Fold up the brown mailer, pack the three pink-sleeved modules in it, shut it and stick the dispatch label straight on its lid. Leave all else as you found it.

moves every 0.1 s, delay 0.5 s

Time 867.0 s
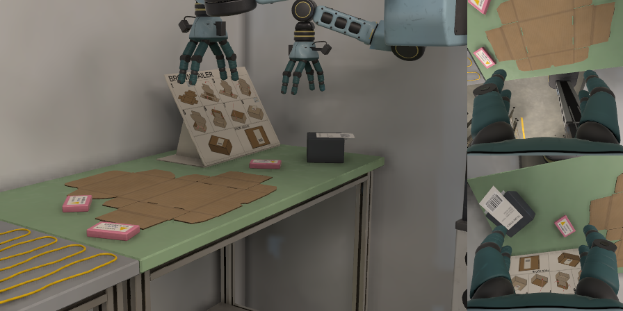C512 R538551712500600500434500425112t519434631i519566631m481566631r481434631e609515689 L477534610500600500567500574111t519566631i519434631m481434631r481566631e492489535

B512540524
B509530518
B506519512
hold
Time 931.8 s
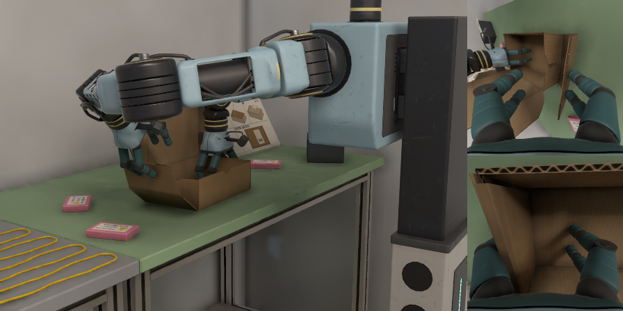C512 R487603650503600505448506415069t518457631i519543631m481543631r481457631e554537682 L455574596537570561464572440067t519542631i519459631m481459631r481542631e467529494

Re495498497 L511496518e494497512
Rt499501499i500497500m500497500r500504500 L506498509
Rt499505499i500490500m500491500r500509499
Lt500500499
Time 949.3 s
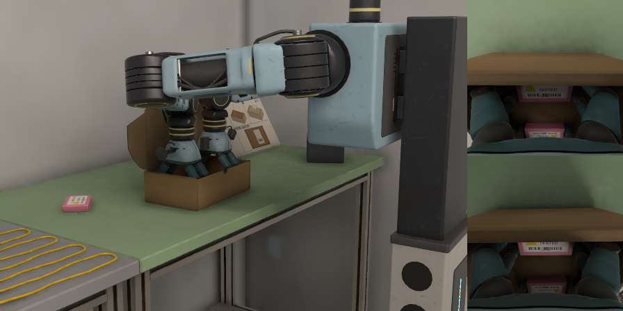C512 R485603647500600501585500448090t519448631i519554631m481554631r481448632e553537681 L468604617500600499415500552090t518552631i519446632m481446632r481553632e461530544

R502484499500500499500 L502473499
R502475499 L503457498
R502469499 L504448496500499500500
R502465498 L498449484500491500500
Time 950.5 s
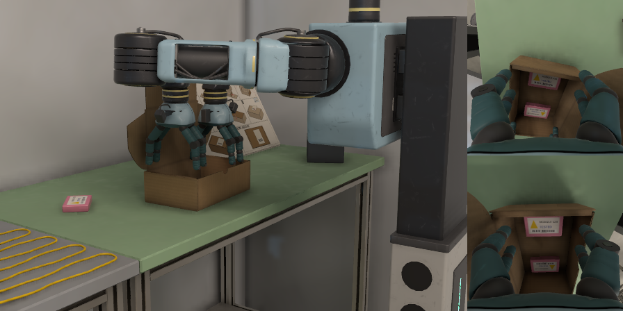C512 R487583647500600501585500447101t519441631i519559631m481559631r481441632e554528684 L462580603499600501402498520101t518559631i519441632m481441632r481559632e458519526

R519470530500505499500 L436500500501447502500e496499515
R514469529500502499500 L434502521502447503500e490499541
R510468528500500499500 L437505535502447504500e490500556
R506467527500497500500 L444509546501448505500
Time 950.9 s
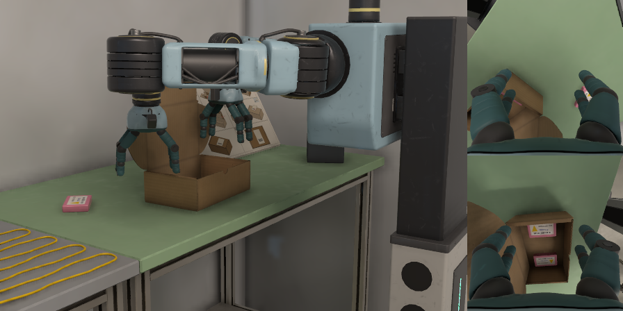C512 R495571655500600501580500440101t519441631i519559631m481559631r481441632e563524689 L448579583498600503409499459101t518559631i519441632m481441632r481559632e461520505

R503466525500495500500 L452511553501450505500
R501466524500494500500e501485499 L463520551501457505500
R500466523500493499500e497479497 L473529542501466505500
R499469521501493500500e499479497 L484535526501478505500
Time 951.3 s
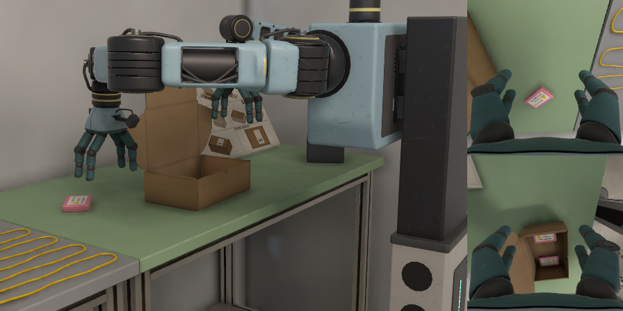C512 R500559666500600501578500437101t519441631i519559631m481559631r481441632e570520691 L422581588494600502459499409101t518559631i519441632m481441632r481559632e459520515

R499472517501494500500e497480496 L493535512
R499481510501496500500e498487497 L499525502
L501514499
hold
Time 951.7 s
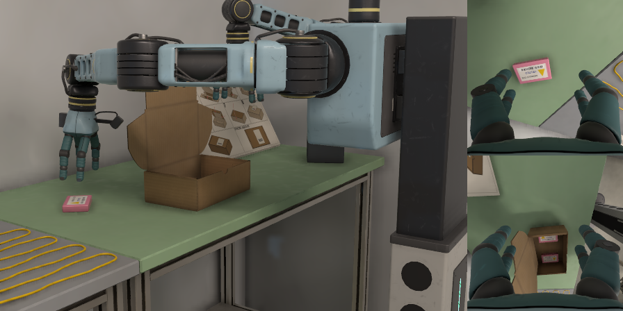C512 R500548674500600500582500442101t519441631i519559631m481559631r481441632e571514691 L410587604491600498504498400101t518559631i519441632m481441632r481559632e461524543

L501501499
hold
hold
R501499499
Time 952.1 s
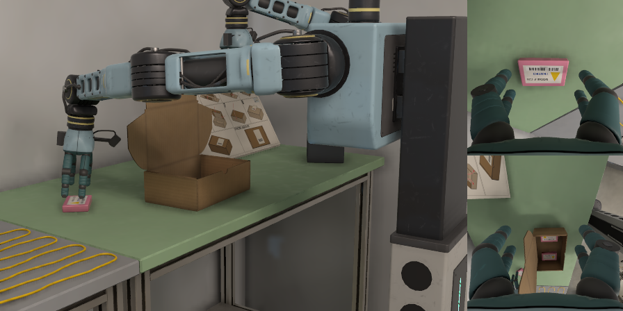C512 R499541679501600501585500447101t519441631i519559631m481559631r481441632e571509690 L408597607488599497513499401101t518559631i519441632m481441632r481559632e463529550

hold
R502498499 L502499498
hold
hold
hold
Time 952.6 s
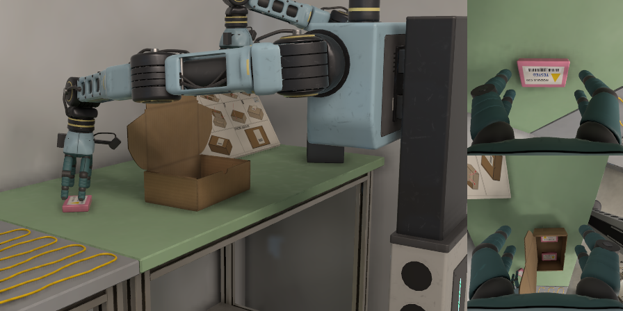C512 R499541679501600501585500447101t519441631i519559631m481559631r481441632e571509690 L408597607488599498513499401101t518559631i519441632m481441632r481559632e463529550

L501506499t500501500i500499500m500499500r500501500
L501513501
L501519501
R500500499 L501519500
L501514499
L501506498
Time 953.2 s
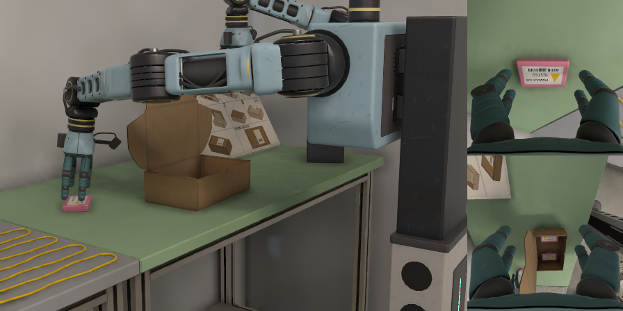C512 R500540679501600501585500447101t519441631i519559631m481559631r481441632e571509690 L408597607488599498513499401101t518559631i519441632m481441632r481559632e463529550

hold
hold
hold
Lt500494500i500505500m500505500r500495500
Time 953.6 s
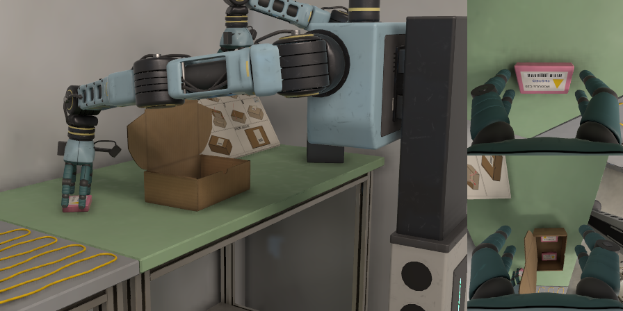C512 R499541679501600501585500447101t519441631i519559631m481559631r481441632e571509690 L408603607488599497513499401103t518560631i519440632m481440631r481560632e465533553

Lt500488500i500511500m500511500r500489500
Lt500489500m500511500
Lt500498500i500503500m500503500r500498500
Lt500490501i500516501m500516501r500485501
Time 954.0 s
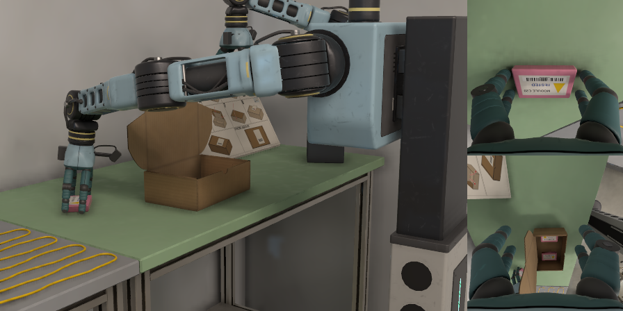C512 R499541679501600501585500447101t519441631i519559631m481559631r481441632e571509690 L408604607488599498513499401103t518560631i519440632m481440631r481560632e465533553

Lt500478500i500534499m500534499r500467499
L502497498t500470498i500545495m500545495r500456495
L502484498500501500500m500544494
L503468496500503500500i500544494r500458494
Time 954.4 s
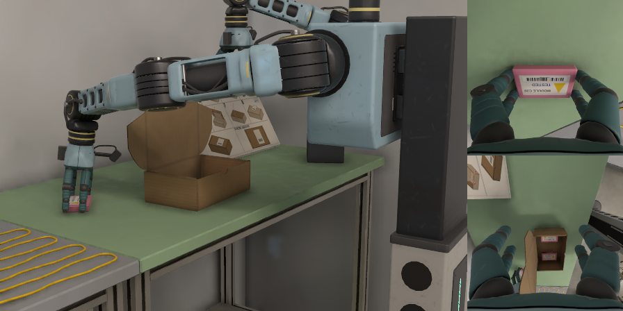C512 R499541679501600501585500447101t519441631i519559631m481559631r481441632e571509690 L408604607488599498513499401087t518551631i519448632m481448632r481551632e465533553

L509453487500511500500
R502499498 L517448476500521499500e484471449
L526450463500531499500
L533457453500537499500
L544472448499541499500
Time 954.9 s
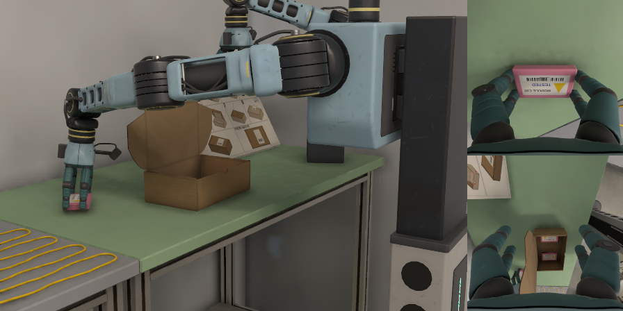C512 R499541679501600501585500447101t519441631i519559631m481559631r481441632e571509690 L408600607488599498512499401083t518549631i519450632m481450632r481549632e463531550

L554486449499543499500
L564496457498544498500e512499437
L571499468498545498500e513497452
L572500491498547498500
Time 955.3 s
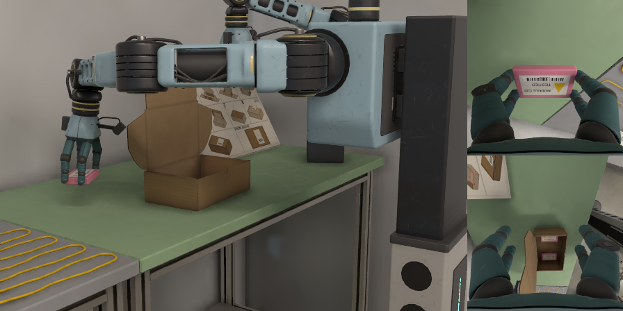C512 R499541679501600501585500447101t519441631i519559631m481559631r481441632e571509690 L415583597487599502480499402083t518549631i519450632m481450632r481549632e458521528

L569501515499549498500
L559502541499548498500
L550503558499546498500
L543503567499544498500
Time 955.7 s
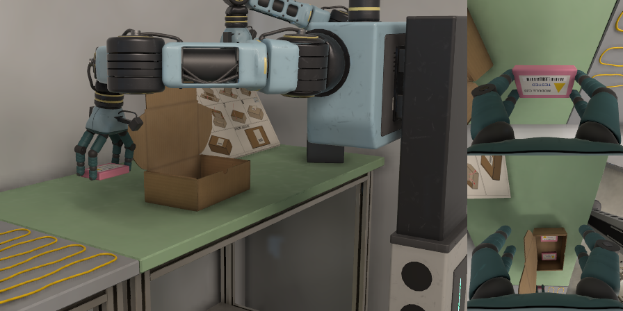C512 R499541678501600501585500447101t519441631i519559631m481559631r481441632e571509690 L439579581490599508429498430083t518549631i519450632m481450632r481549632e462520504

L541503570500543498500e493502571
L541503570500543499500e500501573
L540502569501542499500e507501575
L537502563501538500500
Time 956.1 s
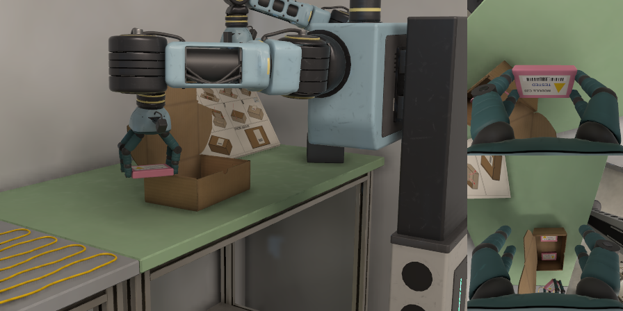C512 R499541679501600501585500447101t519441631i519559631m481559631r481441632e571509690 L458580595496599510402498480083t518549631i519450632m481450632r481549632e460520510

L531501554501532500500
L521501534501521500500
L511500516
hold
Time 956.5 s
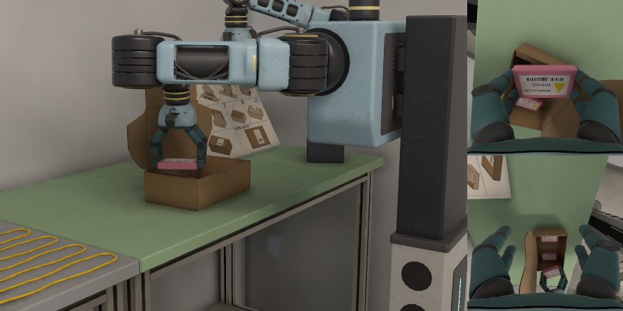C512 R499541679501600501585500447101t519441631i519559631m481559631r481441632e571509690 L470582616502600509403500525083t518549631i519450632m481450632r481549632e459521536

L501499499502501500500
hold
hold
hold
